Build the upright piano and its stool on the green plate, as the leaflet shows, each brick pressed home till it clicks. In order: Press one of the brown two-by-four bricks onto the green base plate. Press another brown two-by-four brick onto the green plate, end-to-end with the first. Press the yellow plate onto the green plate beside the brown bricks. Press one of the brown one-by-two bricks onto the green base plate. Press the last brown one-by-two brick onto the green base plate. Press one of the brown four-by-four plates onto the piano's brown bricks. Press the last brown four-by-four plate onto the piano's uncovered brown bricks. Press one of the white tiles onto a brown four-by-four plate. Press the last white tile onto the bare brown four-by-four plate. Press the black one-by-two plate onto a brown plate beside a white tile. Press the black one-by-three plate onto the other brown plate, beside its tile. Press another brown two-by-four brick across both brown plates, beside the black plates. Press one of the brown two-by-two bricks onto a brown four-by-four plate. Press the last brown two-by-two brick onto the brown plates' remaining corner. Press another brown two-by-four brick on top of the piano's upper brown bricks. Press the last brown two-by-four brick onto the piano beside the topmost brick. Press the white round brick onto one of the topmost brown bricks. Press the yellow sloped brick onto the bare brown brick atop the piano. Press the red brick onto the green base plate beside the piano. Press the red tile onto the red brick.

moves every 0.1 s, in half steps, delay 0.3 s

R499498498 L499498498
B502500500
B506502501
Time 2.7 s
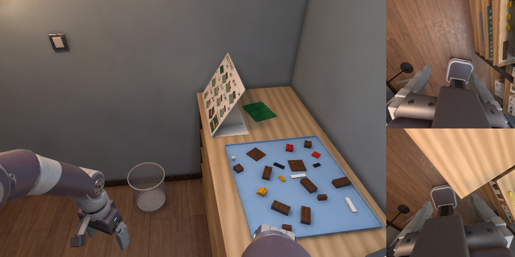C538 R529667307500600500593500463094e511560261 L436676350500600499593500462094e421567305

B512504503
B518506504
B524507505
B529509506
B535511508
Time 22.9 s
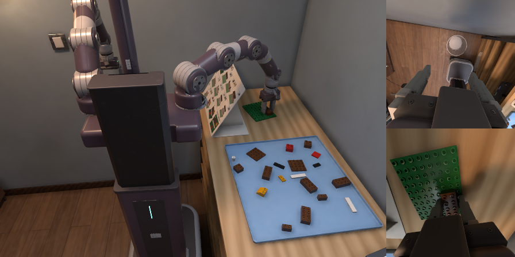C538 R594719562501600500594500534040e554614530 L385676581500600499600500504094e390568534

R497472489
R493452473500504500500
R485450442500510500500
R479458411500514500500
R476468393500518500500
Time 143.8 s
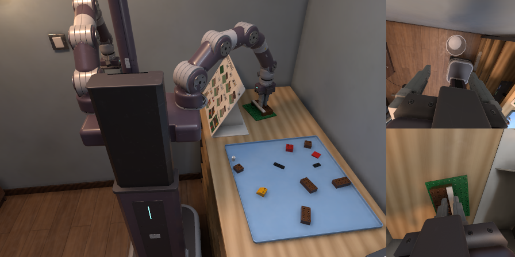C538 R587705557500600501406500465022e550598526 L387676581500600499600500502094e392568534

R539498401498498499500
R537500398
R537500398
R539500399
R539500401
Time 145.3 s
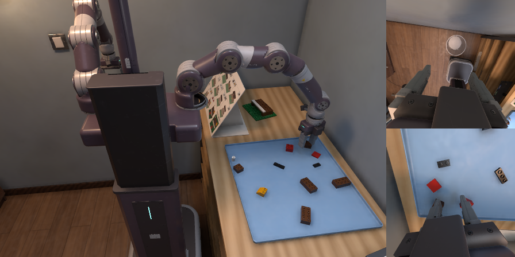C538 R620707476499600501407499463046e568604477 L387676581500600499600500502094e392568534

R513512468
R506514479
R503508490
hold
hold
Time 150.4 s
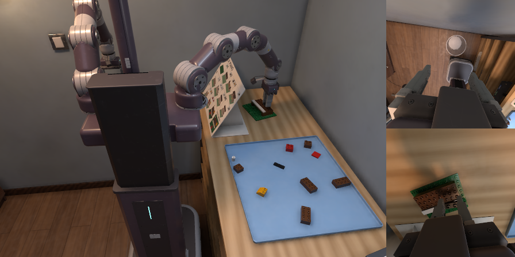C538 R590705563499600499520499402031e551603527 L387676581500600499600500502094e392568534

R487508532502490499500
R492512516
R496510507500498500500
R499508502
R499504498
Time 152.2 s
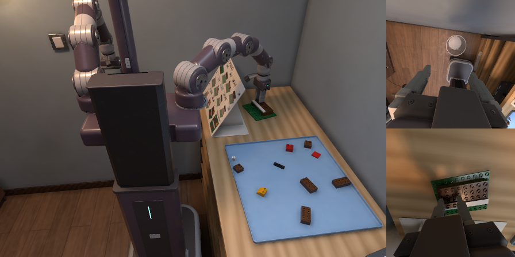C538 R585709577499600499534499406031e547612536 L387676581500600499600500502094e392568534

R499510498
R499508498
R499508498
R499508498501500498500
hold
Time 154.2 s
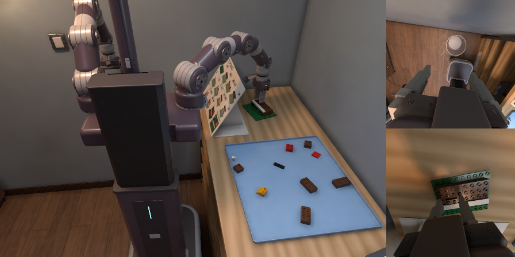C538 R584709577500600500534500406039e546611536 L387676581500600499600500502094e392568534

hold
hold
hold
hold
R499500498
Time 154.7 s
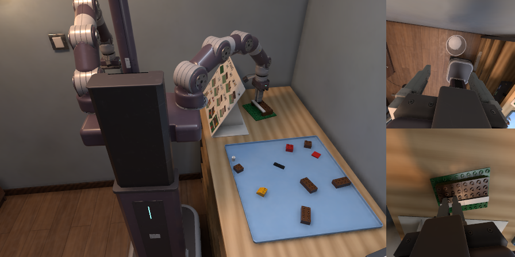C538 R583709577500600500534500406012e546610536 L387676581500600499600500502094e392568534

R499506498
R499512498
R498514499
R498512499
R499512498
hold
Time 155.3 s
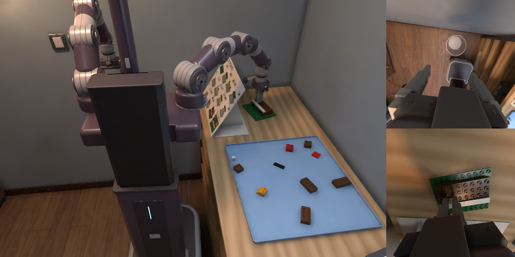C538 R583711577500600500534500406012e546611536 L387676581500600499600500502094e392568534

hold
R499504498
R501494496
R514478487500498500500
R530466473500494500503
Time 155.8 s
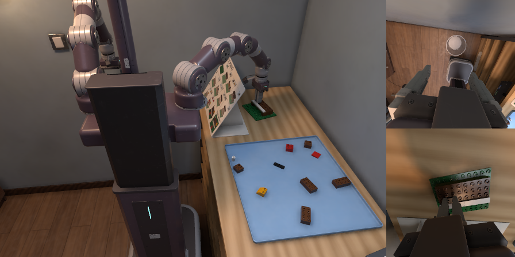C538 R583711577500600500534500406012e546612536 L387676581500600499600500502094e392568534

R540468442500492500500
R540478411500488500524
R533486397500486500500
R526492393500486500523
R519496389500484500500
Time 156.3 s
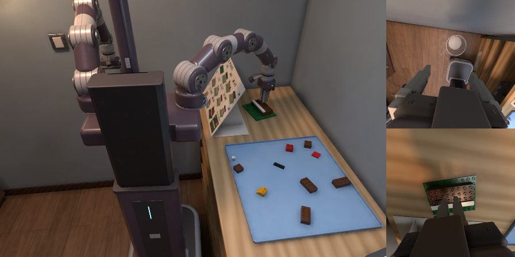C538 R591705568500600500539500408030e549607532 L387676581500600499600500502094e392568534

R513498388498484499500
R507498386498482499500
R505500386498482499500
R503502387498482499500
R499502386498480499500
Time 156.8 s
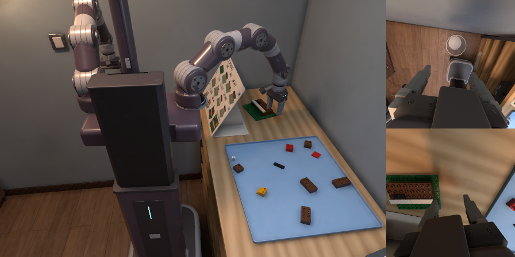C538 R597704539500600500552501415062e555597516 L387676581500600499600500502094e392568534

R495502387498480499500
R493504386498482499500
R491504386498482499500
R486506389498484499500
R482508390498484499500
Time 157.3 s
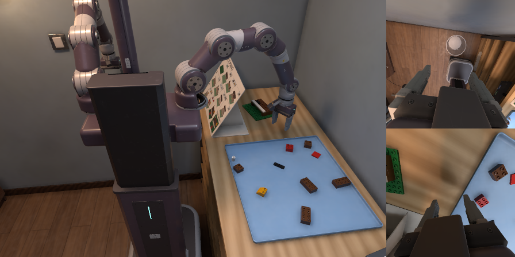C538 R598705508500600500566500425062e559591499 L387676581500600499600500502094e392568534

R477508391498484499500
R475508398498486499500
R473510408498488501500
R470510426498492501500
R471512445498494499500
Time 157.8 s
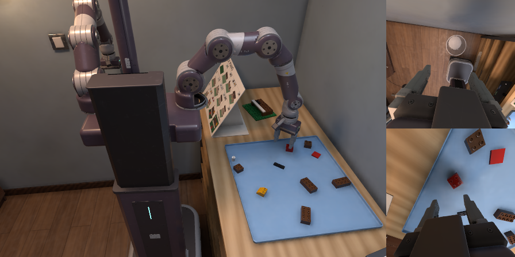C538 R594708479500600500577500436062e559589480 L387676581500600499600500502094e392568534

R478512465500496500500
R482512481500498500500
R490506491
hold
hold
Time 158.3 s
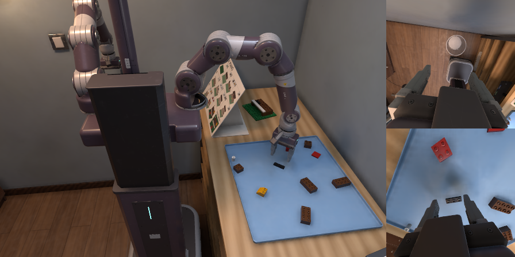C538 R587711463500600500581500442062e558590468 L387676581500600499600500503094e392568534

hold
hold
hold
R500498500
hold
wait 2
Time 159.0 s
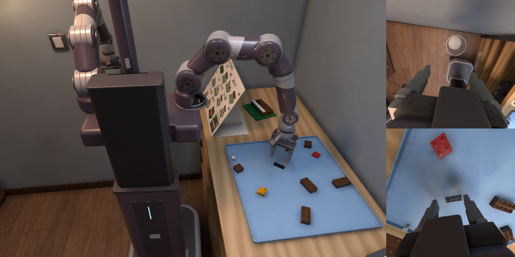C538 R587712463500600500581500442062e558591467 L387676581500600499600500502094e392568534

R500514494
R503530488
R503536490
R501532496
R498518499
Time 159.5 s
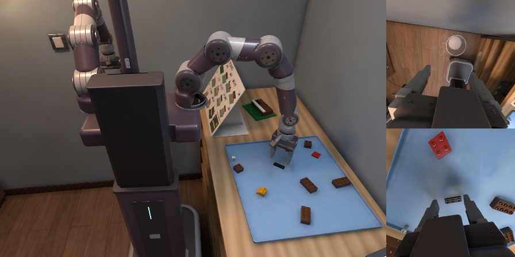C538 R587714462500600500581500442062e559592467 L387676581500600499600500502094e392568534

hold
hold
hold
R498498499500502500460
R498498499500502500460
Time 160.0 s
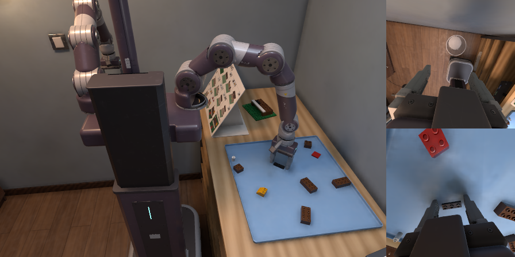C538 R588720461500600500581500442062e561598466 L387676581500600499600500502094e392568534

R498498499500500500460
R498498499500500500490
R498498499500500500490
R498498499500500500490
hold
hold
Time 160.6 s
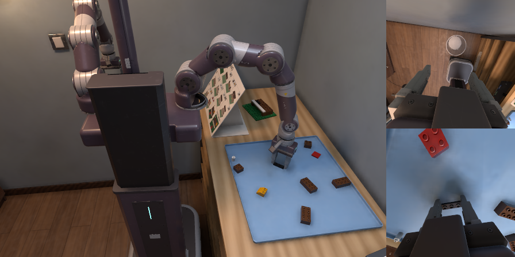C538 R587720461500600500581500441047e561598466 L387676581500600499600500502094e392568534

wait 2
R498480514500502500500
R499464537500504500500
R501464566500508500500
R501470589500512500500
R503476600502514501500
R503480606502516501500
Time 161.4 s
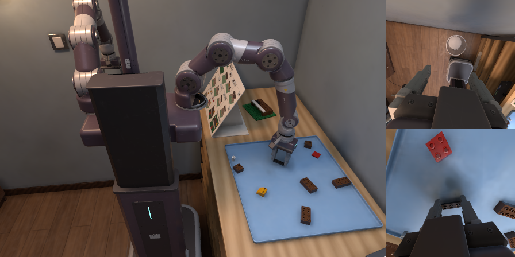C538 R588716465500600499580500440047e560595469 L387676581500600499600500503094e392568534

R503482606502518501500
R501484606502520501500
R501486606502520501500
R501488606502520501500
R502488608504520501500
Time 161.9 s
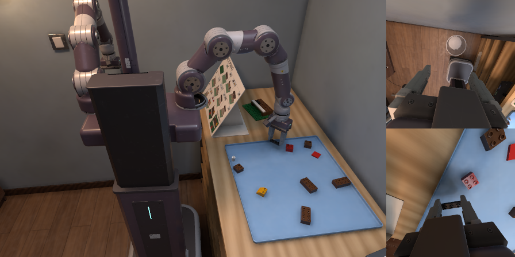C538 R588710492500600499570499429047e558590488 L387676581500600499600500502094e392568534

R502488608504522499500
R503490606502520499500
R503490606502520501500
R503492606502518501500
R503494606502516501500
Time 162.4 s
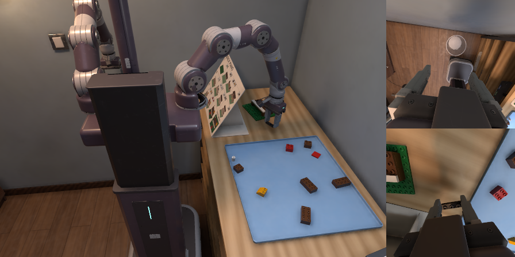C538 R589707522500600499555499417047e555591507 L387676581500600499600500502094e392568534

R501496598502514501500
R502498587502514499500
R502502571502510499500
R500504556502508501500
R500508537
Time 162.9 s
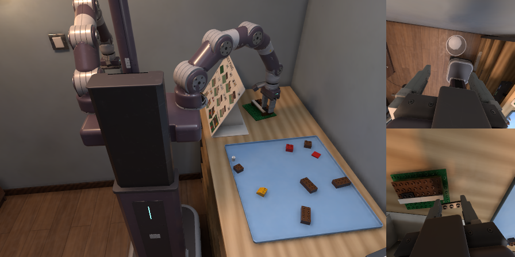C538 R590705550499600499541499409047e552597522 L387676581500600499600500502094e392568534

R501512521502502499500
R499512510
R499510502
hold
hold
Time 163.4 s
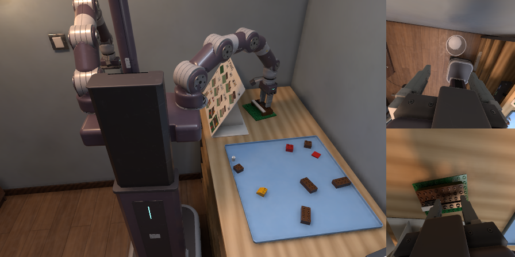C538 R590708564499600499535500406047e550605529 L387676581500600499600500502094e392568534

hold
hold
hold
hold
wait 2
R497504495
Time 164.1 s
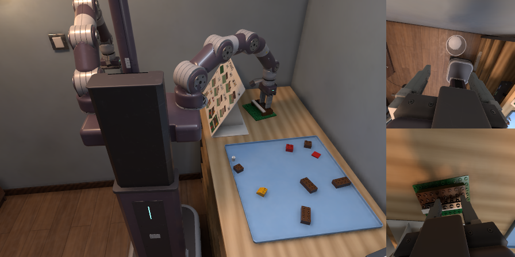C538 R590709565500600500535500406047e551607529 L387676581500600499600500502094e392568534

R499510496
R499510498
R498508499
R499510498502500499500
R499512498
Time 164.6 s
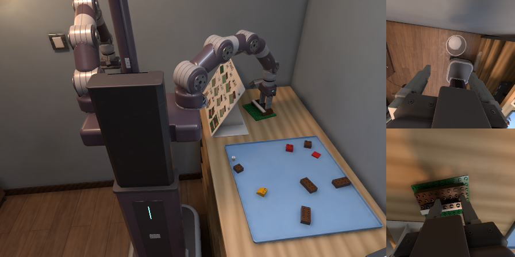C538 R590711564499600500535500406047e551608529 L387676581500600499600500502094e392568534

R499510498501500498500
hold
hold
R499504498
R497498497500500500510
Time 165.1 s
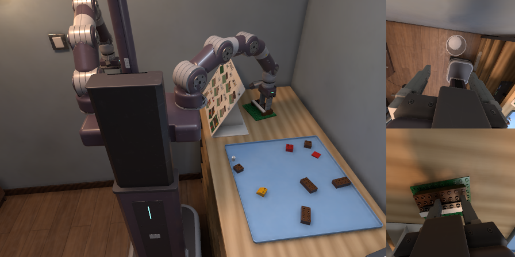C538 R590712564501600500535500406047e551609529 L387676581500600499600500503094e392568534

R497496497500500500508
hold
hold
hold
R498486499
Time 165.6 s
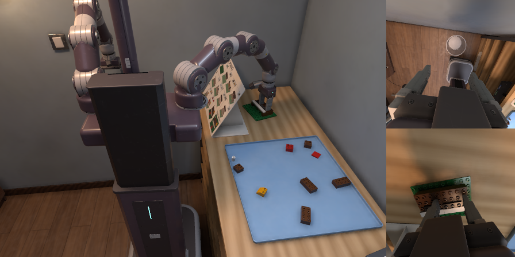C538 R590712564501600500535500406055e551609530 L387676582500600499600500502094e392568534

R496478499
R489480495
R482490491499502502500
hold
R495498497
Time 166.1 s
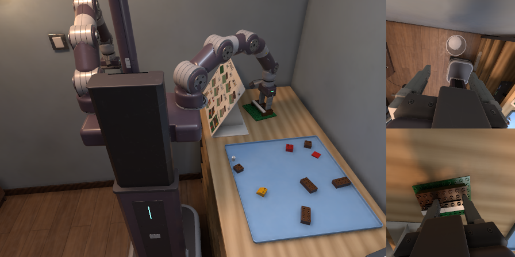C538 R590710564501600500535500406055e550607529 L387676581500600499600500502094e392568534

hold
R498498499500500500460
R498498499500500500460
R499498498500500500463
hold
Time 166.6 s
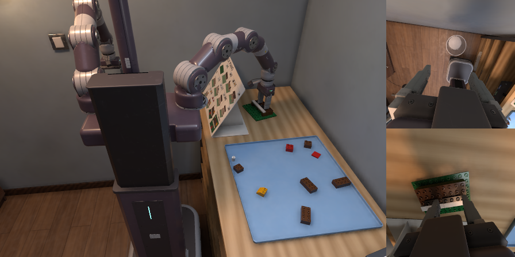C538 R588709563500600500534500406055e550604529 L387676581500600499600500502094e392568534

hold
R499500498
R498506499
R498514499
R497518497
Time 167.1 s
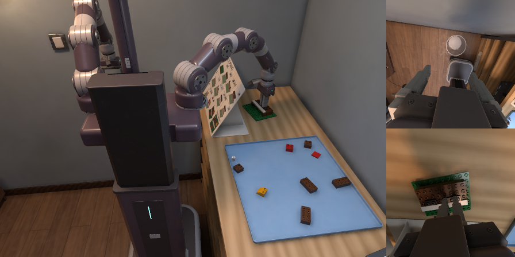C538 R588709563500600500534500406013e550605529 L387676581500600499600500502094e392568534

R497516497
hold
hold
R497504497
R498494493
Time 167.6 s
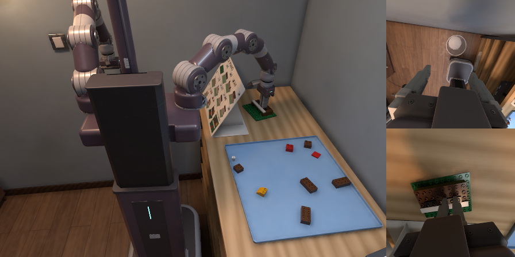C538 R588711564500600500534500406013e550607530 L387676581500600499600500502094e392568534

R499480479
R502466459
R508468432
R510478406500498500529
R515488396
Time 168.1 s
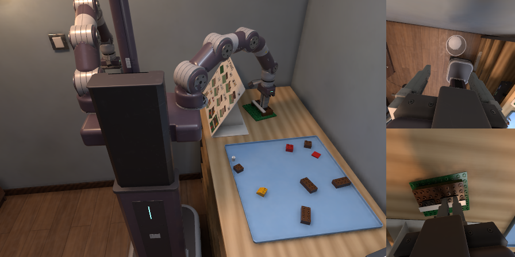C538 R588709561500600500534500406013e550604528 L388676582500600499600500502094e392568534

R515492394500498500540
R514494394498498499531
R514496394498500499513
R514496394
R514498392498498501500
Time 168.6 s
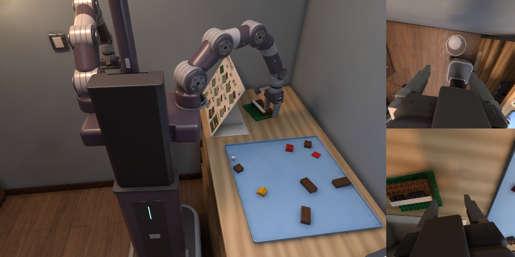C538 R592704536500600501535501406073e554593515 L387676581500600499600500502094e392568534

R516498393
R514500392
R514500394
R514500394499498498500
R515502394
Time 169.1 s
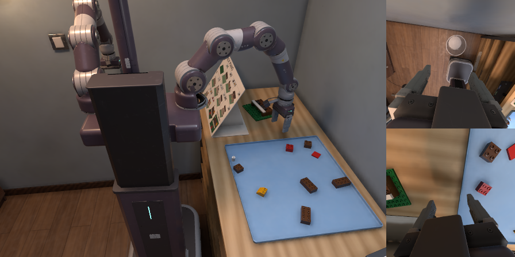C538 R597704507499600500536501407078e558590498 L387676581500600499600500502094e392568534

R516502393498498499500
R516502393
R514504392
R514504392
R516506393498498499500
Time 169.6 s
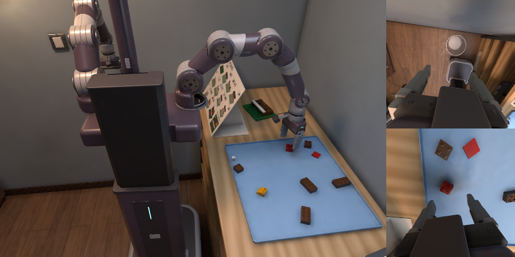C538 R601705479500600500538500407078e561591480 L387676581500600499600500502094e392568534

R515506394
R514506398
R514508407
R512508416
R508510432
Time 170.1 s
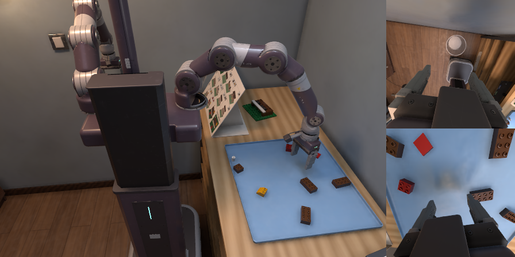C538 R605707450499600500538501408078e562596463 L387676581500600499600500502094e392568534

R507510448
R505512464
R501512480
R501506490
R499502498501498498500
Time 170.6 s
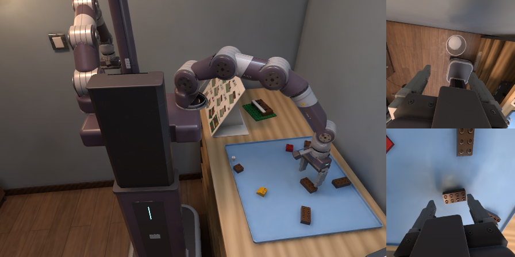C538 R608710432499600500539500408078e562604451 L387676581500600499600500502094e392568534

hold
R500498500500500500500
hold
hold
hold
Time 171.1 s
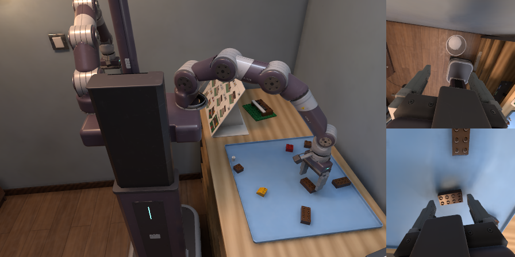C538 R609712430500600500539500408078e562607449 L387676581500600499600500502094e392568534

hold
R498498501
hold
R498498501
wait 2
R498512499
R496528499
R496532501
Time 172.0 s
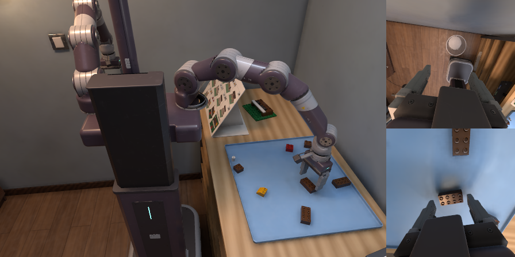C538 R609712430499600500539500408078e562607450 L387676581500600499600500502094e392568534

R498526501
R498514499
R498502499
hold
R498498501500500500460
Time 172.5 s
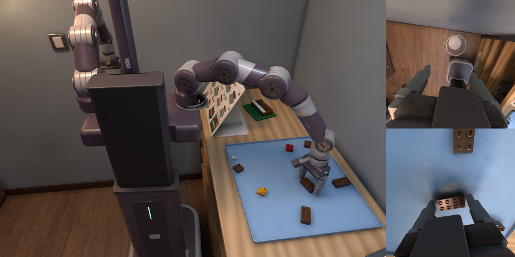C538 R608718430499600500539500408078e563612449 L387676581500600499600500502094e392568534

R500498500500500500460
R500500500500500500460
R498498499500500500490
R496498499500500500490
R498498499500500500490
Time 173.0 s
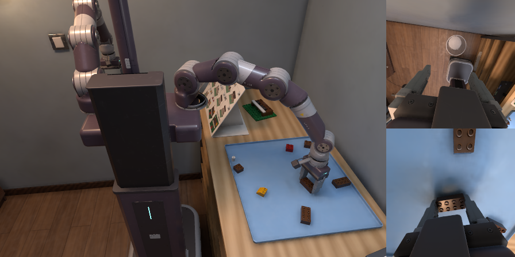C538 R609719430499600500539500408063e563613449 L387676581500600499600500502094e392568534

hold
hold
hold
hold
hold
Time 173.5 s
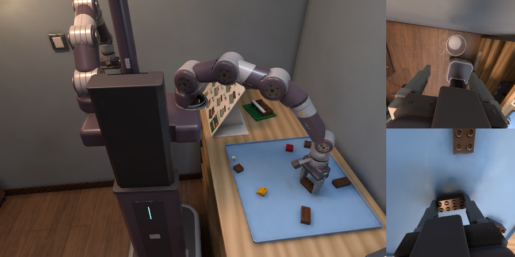C538 R609719430499600500539500408063e563613449 L387676581500600499600500502094e392568534

R495482519
R493468542
R490464568
R486470593
R486476606
R488482609
R486484608502502501500
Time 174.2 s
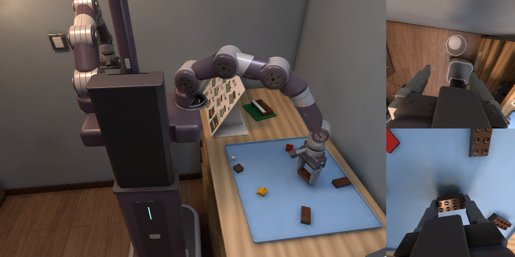C538 R607713441500600499539500408063e563605454 L387676581500600499600500503094e392568534

R485484606
R486486608
R486488608502502501500
R485488610
R486488608501502502500
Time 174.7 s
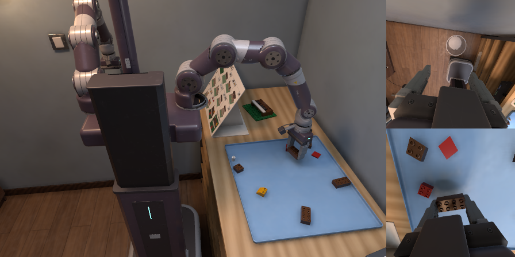C538 R604709471500600499538499408063e563596472 L387676581500600499600500502094e392568534

R486488606
R488490609
R486492608502502501500
R486492608
R488490609
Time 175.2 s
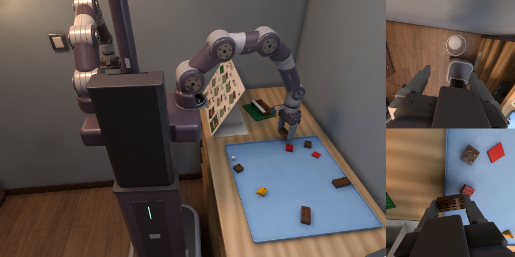C538 R600706500499600499537500407063e561592491 L387676581500600499600500502094e392568534

R488490609
R486494608502502501500
R488494609
R486494608
R486494606
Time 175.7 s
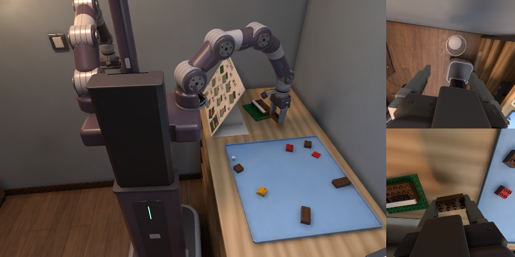C538 R596704530499600499536500407063e557594509 L387676581500600499600500502094e392568534

R488496600502502501500
R489500590
R491502574
R493504556
R496506538
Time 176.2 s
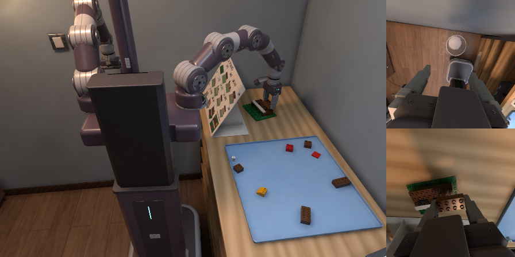C538 R593704559498600499534500406063e552601524 L387676581500600499600500502094e392568534

R496510522
R497510510
R499508502
R499504498
R499500498
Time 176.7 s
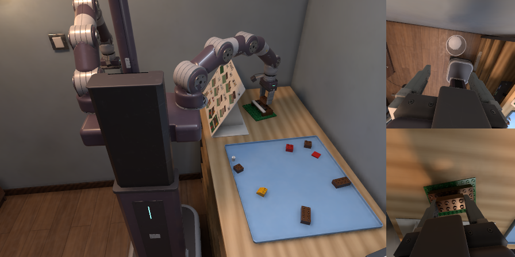C538 R592706571498600499534500406063e550610531 L387676581500600499600500502094e392568534

hold
hold
hold
hold
R499496496
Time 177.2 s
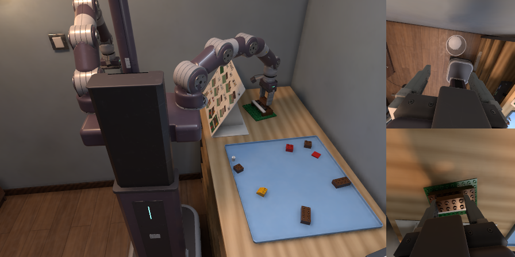C538 R592707571498600500534500406063e550611532 L387676581500600499600500502094e392568534

hold
hold
hold
R497506497
R497514497
R499514498
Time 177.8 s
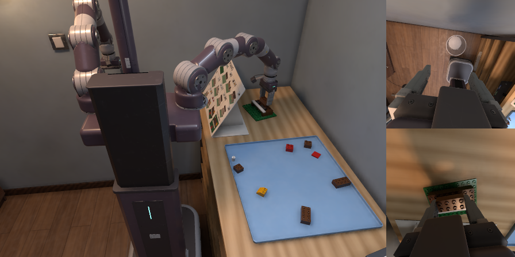C538 R592707570498600500534500406063e551611531 L387676581500600499600500502094e392568534

R499510498
R499512498
R499514498
R499520498501500498500
R499528498
